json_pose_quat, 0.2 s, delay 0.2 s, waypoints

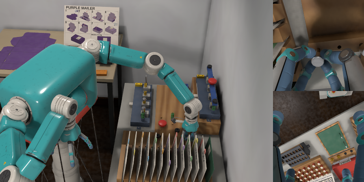R 283 -248 401, 0 0 -100, 79 62 0, 126, tips 0 -73 123, 72 0 123, 0 72 123, -72 0 123. L 572 335 64, 1 1 -100, -87 50 0, 14, tips 0 13 122, 15 0 122, 0 -14 123, -13 0 123. Base. Camera 896 -935 1388, -35 70 -62, 89 45 1
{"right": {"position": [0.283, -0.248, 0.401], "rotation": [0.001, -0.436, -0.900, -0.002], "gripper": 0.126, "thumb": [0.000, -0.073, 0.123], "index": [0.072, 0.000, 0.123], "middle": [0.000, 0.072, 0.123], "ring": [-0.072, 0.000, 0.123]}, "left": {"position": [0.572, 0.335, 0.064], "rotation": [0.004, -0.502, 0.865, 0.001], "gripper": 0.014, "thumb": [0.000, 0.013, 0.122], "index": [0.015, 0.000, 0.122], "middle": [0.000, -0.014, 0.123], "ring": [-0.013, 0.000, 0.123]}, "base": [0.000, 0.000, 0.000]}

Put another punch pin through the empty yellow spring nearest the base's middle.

{"right": {"position": [0.282, -0.248, 0.402]}, "left": {"position": [0.533, 0.361, 0.104], "rotation": [0.003, -0.502, 0.865, 0.002], "gripper": 0.000, "thumb": [0.000, 0.001, 0.116], "index": [-0.004, 0.000, 0.112], "middle": [0.000, 0.005, 0.112], "ring": [0.007, 0.000, 0.112]}}
